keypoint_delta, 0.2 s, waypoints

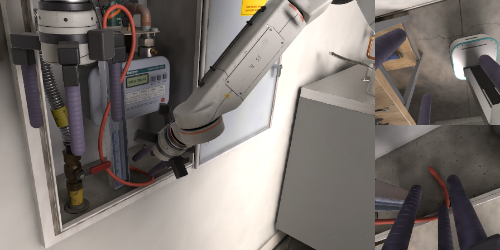R -82 405 717, -47 70 54, 45 -34 83, 44. L -147 190 429, 0 100 0, 68 0 73, 116. Camera 1236, 2 39 92, 100 -4 0

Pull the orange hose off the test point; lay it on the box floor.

R524476471500500501500500501 L501500500499500499499500499
